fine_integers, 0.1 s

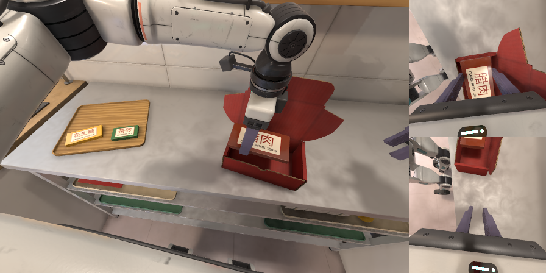R 441 -381 146, 4 26 -97, 99 -15 0, 30. L 443 -49 103, 8 0 -100, 99 -15 7, 84. Base. Head 12 50. Camera 146 15 437, 63 13 -77, 20 -98 0
44147,-38147,14559,-22470,-19246,-2997,3000,44258,-4874,10275,23481,20097,879,8440,0,0,0,2011,8727

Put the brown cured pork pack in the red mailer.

44135,-38098,14573,-22462,-19242,-3006,3000,44200,-7115,10174,23382,20020,827,7449,1,2,1,2007,8725
